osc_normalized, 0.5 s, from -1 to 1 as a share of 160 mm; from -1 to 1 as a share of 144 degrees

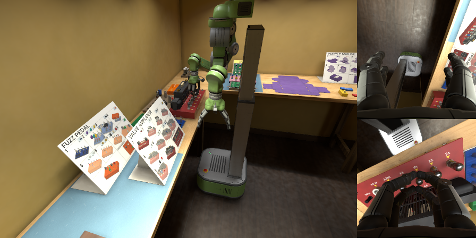R 261 82 144, 0 0 -100, 37 93 0, 0, tips 18 -6 146, 18 7 146, -18 3 146, -18 -9 147. L 45 574 203, 0 0 -100, 99 12 0, 126, tips 18 74 147, 18 -74 147, -18 -74 147, -18 74 147. Base. Camera -44 1382 722, 28 -81 -51, -95 -30 -4

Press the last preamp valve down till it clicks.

[0.001, -0.228, -0.079, 0.001, -0.002, -0.050, 1.00, 0.000, -0.006, 0.002, 0.000, 0.000, 0.000, 0.000, 0.000, 0.000, 0.000, -0.003, 0.006, -0.006, -0.003, 0.002, 0.000, 0.000, 0.000, -1.00, 0.000, 0.000, 0.000, 0.000, 0.000, 0.000, 0.000, 0.000, 0.000, 0.000, 0.000, 0.000, 0.000, 0.000, 0.000]
